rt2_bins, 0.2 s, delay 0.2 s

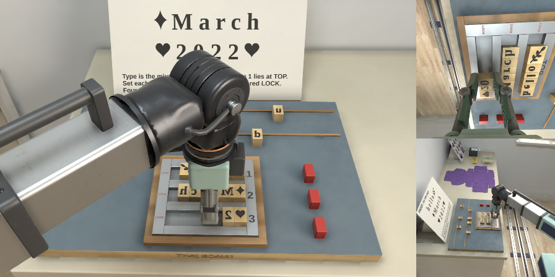R 536 455 74, 0 0 -100, -1 100 0, 27. Camera 551 103 584, -3 70 -72, 100 4 -1

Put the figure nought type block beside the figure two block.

0 128 128 128 128 128 128 207
